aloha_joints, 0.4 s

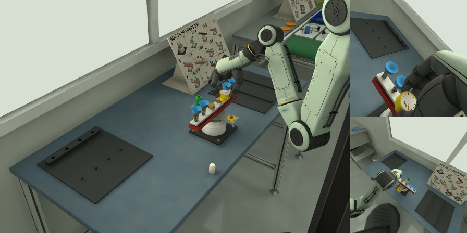R joints 72 0 139 33 -109 -34, 305 -297 231, 5 -1 -100, 95 -30 5, 31, tips 19 31 148, 31 80 150, 8 81 150, -13 52 67. Torso joints 737. Base. Camera 592 812 916, -8 -82 -57, -100 10 -1
[1.251, -0.006, 2.421, 0.584, -1.904, -0.601, 0.27, 0.019, 0.031, 0.148, 0.031, 0.080, 0.150, 0.008, 0.081, 0.150, -0.013, 0.052, 0.067, 0.737, 0.000, 0.000, 0.000]

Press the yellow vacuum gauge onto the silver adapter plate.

[1.370, -0.083, 2.288, 0.569, -1.807, -0.806, 0.14, 0.020, 0.054, 0.141, 0.029, 0.068, 0.146, 0.007, 0.068, 0.145, -0.013, 0.051, 0.067, 0.737, 0.000, 0.000, 0.000]
